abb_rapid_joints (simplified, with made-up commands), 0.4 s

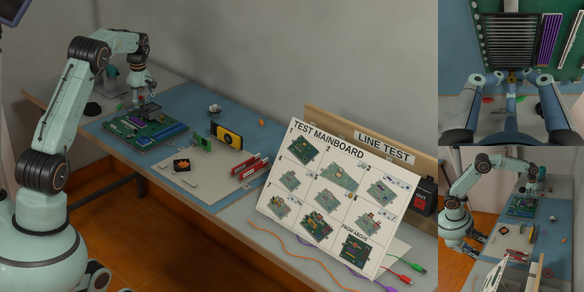R joints -28 32 69 -6 68 -120, 524 270 45, 0 0 -100, -86 51 0, 14, tips 0 -13 147, 13 8 147, -14 8 147. Torso joints 110. Base. Camera -659 -1385 1148, 58 61 -54, 72 -69 0
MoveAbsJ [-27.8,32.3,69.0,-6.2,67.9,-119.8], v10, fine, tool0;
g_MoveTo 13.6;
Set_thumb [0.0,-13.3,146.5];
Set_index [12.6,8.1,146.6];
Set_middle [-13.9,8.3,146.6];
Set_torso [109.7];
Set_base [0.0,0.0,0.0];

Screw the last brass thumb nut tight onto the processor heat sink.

MoveAbsJ [-32.8,38.2,60.4,-18.5,78.5,-95.4], v150, fine, tool0;
g_MoveTo 0.0;
Set_thumb [-1.0,-3.3,141.5];
Set_index [0.6,0.1,139.6];
Set_middle [1.0,-0.9,138.2];
Set_base [0.1,0.0,0.0];
